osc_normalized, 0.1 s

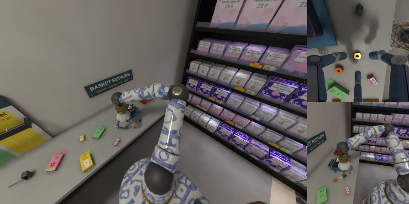R 449 -85 38, 0 -1 -100, -80 59 -1, 59, tips 0 -37 139, 32 19 139, -32 19 139. Base. Camera 0 91 651, 53 -53 -66, -71 -71 0

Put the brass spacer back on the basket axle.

[-0.001, 0.001, -0.012, -0.002, 0.000, 0.005, 0.17, 0.000, 0.000, 0.000, 0.000, 0.000, 0.000, 0.000, 0.000, 0.000, 0.000, 0.000, 0.000]
